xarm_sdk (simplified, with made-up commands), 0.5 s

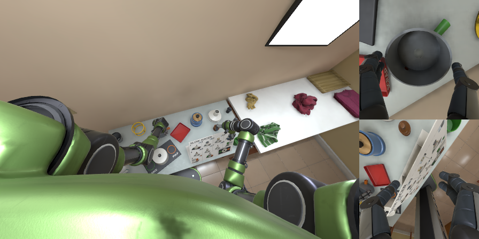R 437 -220 317, 0 0 -100, -42 -91 0, 81, tips 0 -50 146, 12 48 147, -12 48 147. L 454 289 64, 0 0 -100, 37 93 0, 126, tips 0 78 144, 12 -80 143, -12 -80 143. Base. Camera 94 14 1116, 43 10 -90, 22 -97 0
right.set_servo_cartesian([437.1, -220.5, 316.5, -180.0, -0.1, -24.9])
right.set_gripper_position(547)
right.move_thumb(0.0, -49.7, 145.7)
right.move_index(11.5, 48.5, 147.0)
right.move_middle(-11.5, 48.5, 147.0)
left.set_servo_cartesian([453.6, 289.4, 64.1, -180.0, 0.1, 158.5])
left.set_gripper_position(850)
left.move_thumb(0.0, 78.3, 143.5)
left.move_index(11.5, -79.5, 143.4)
left.move_middle(-11.5, -79.5, 143.4)
base.move(0.0, 0.0, 0.0)

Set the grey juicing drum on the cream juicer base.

right.set_servo_cartesian([436.8, -220.6, 316.5, -180.0, -0.1, -25.0])
right.set_gripper_position(546)
right.move_thumb(0.0, -50.1, 146.0)
right.move_index(11.5, 48.2, 146.9)
right.move_middle(-11.5, 48.2, 146.9)
left.set_servo_cartesian([453.1, 289.3, 55.6, -180.0, 0.1, 158.5])
left.move_thumb(0.0, 68.0, 145.7)
left.move_index(11.5, -68.4, 146.4)
left.move_middle(-11.5, -68.4, 146.4)
